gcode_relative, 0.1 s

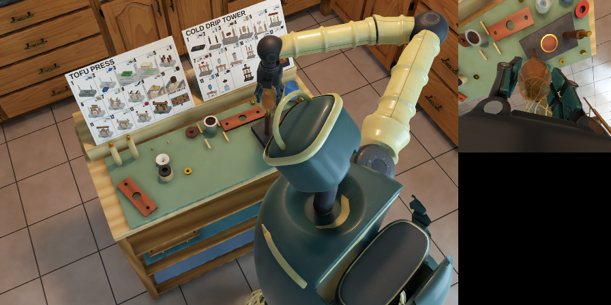R 550 -383 276, 0 1 -100, -87 -50 0, 56. Base. Camera -193 465 1627, 42 -36 -83, -71 -70 -6

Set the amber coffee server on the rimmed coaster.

G91 G1 X-1.9 Y-11.6 Z-4.3 A-0.2 B0.2 C-0.4 S45.9
